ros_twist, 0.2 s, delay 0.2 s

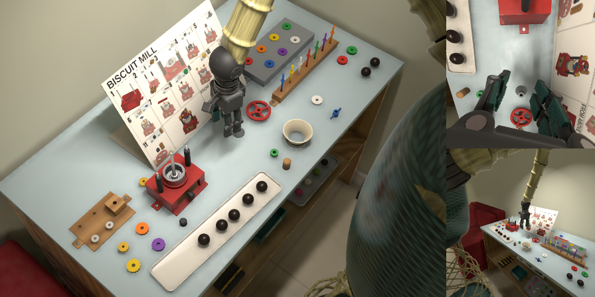R 649 -165 910, 0 1 -100, 92 -39 -1, 51. Base. Camera 146 552 2062, 33 -46 -83, -81 -58 0

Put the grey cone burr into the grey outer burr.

twist: {linear: {x: -0.011, y: -0.076, z: -0.095}, angular: {x: 0.01, y: 0.00, z: 0.03}}
gripper: {position: 0.051}
cmd_vel: {linear: {x: 0.000, y: 0.000}, angular: {z: 0.00}}
